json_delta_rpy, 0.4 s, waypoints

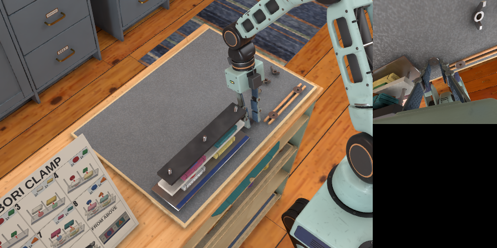R 396 -108 36, -33 7 -94, -20 -98 0, 28. Base. Camera -1 648 1064, 40 -47 -79, -75 -66 0

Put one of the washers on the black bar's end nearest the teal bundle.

{"arm": {"position": {"x": 1.8, "y": 20.3, "z": 146.2}, "rotation": {"roll": -0.5, "pitch": -1.5, "yaw": 3.3}, "grip": 0.19}, "base": {"forward": 0.0, "left": 0.1, "turn_left": 0.0}}
